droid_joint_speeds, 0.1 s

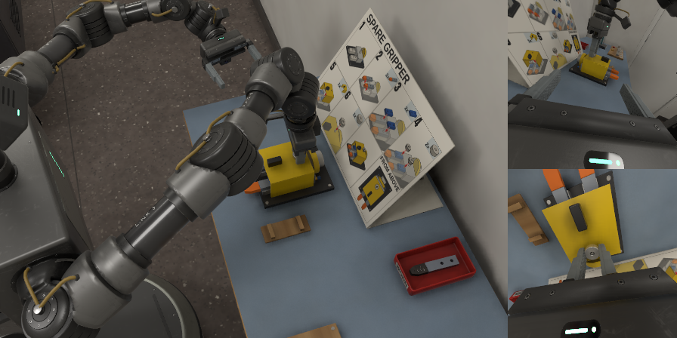R joints 109 -11 -121 45 -79 37 158, 636 -38 90, 0 0 -100, 24 97 0, 24. L joints 63 49 -55 77 -49 50 -130, 613 223 121, 10 -99 -12, -99 -10 5, 110. Torso joints 637. Base. Camera 263 -701 1190, 20 51 -84, 90 -43 -5

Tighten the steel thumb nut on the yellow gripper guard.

[-0.01, -0.01, -0.02, -0.04, -0.01, 0.02, 0.00, 0.65, 0.01, -0.01, -0.01, -0.01, 0.00, 0.00, 0.00, 0.00, 0.000, 0.000, 0.000, 0.00]
